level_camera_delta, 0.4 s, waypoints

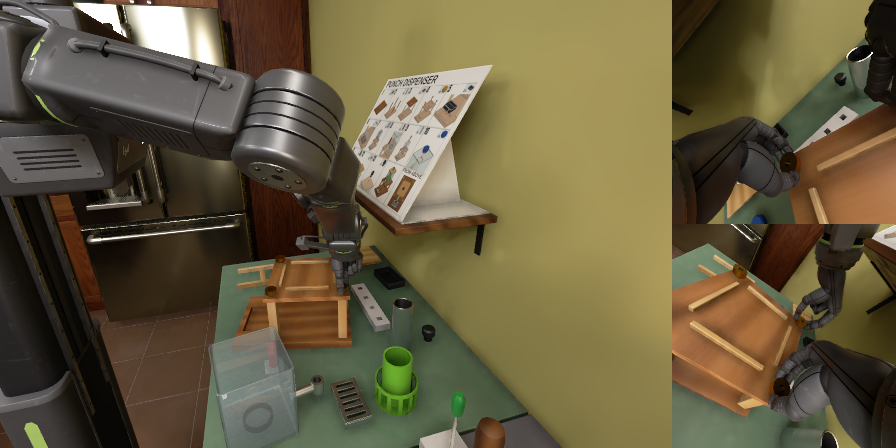R 4 394 640, -1 100 -10, 12 10 99, 19, tips 13 25 104, 20 55 105, 5 57 105, -8 34 52, -18 34 47. L 2 394 799, -9 100 -2, -97 -9 -23, 19, tips 13 -24 104, 20 -56 105, 5 -55 104, -8 -34 51, -17 -33 47. Base. Camera 549, -1 36 93, 100 2 0

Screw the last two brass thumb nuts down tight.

R500499500501557500485t501516495i499493498m500491497r500500497l500500497 L499500500499574500485t502484495i499509498m500506498r500500497l500499497 B500500500
